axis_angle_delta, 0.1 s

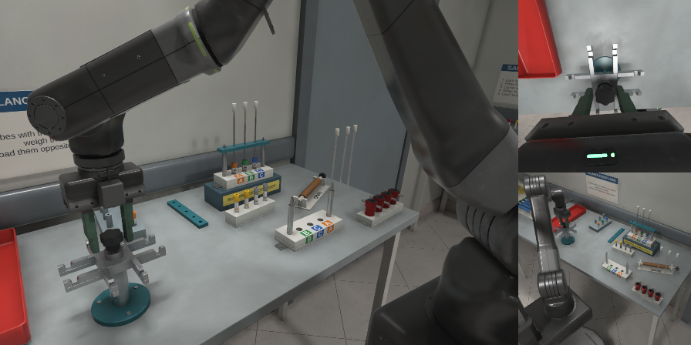R 439 463 141, 0 1 -100, 18 -98 -1, 44. Camera -81 495 443, 80 -49 -36, -51 -86 3

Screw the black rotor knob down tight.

position: -0.1 0.0 0.0; rotation: 0.96 -0.27 0.01 0.4; gripper: 2.3
